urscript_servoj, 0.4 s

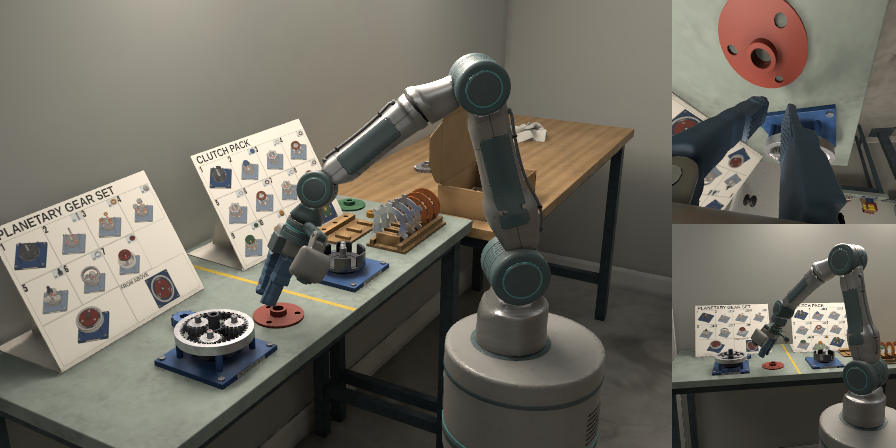R joints -33 8 121 21 27 -36, 446 318 70, 28 37 -88, -79 61 1, 21. Torso joints 19. Base. Camera -450 1593 838, 46 -81 -36, -87 -49 -2
servoj([-0.5755, 0.1335, 2.1065, 0.3679, 0.4676, -0.6343])
rq_move(195)
set_torso([0.019])
set_base([0.000, 0.000, 0.0000])

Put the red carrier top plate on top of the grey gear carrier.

servoj([-0.5160, 0.1293, 2.1499, 0.3548, 0.4340, -0.6143])
set_base([0.000, 0.000, -0.0001])
